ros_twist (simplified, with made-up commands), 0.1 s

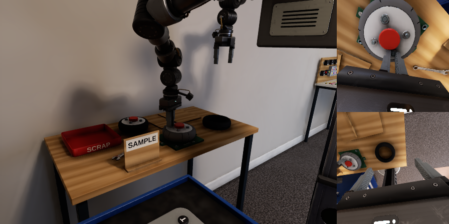R 440 -300 1170, 0 0 -100, -19 -98 0, 110. L 498 63 914, 0 0 -100, -10 100 0, 13. Base. Camera -58 769 1255, 60 -74 -30, -78 -63 1

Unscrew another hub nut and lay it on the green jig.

right_twist: {linear: {x: 0.000, y: 0.000, z: 0.000}, angular: {x: 0.00, y: 0.00, z: 0.00}}
right_gripper: {position: 0.110}
left_twist: {linear: {x: -0.006, y: 0.000, z: 0.001}, angular: {x: -0.03, y: -0.02, z: 2.07}}
left_gripper: {position: 0.010}
cmd_vel: {linear: {x: 0.000, y: 0.000}, angular: {z: 0.00}}
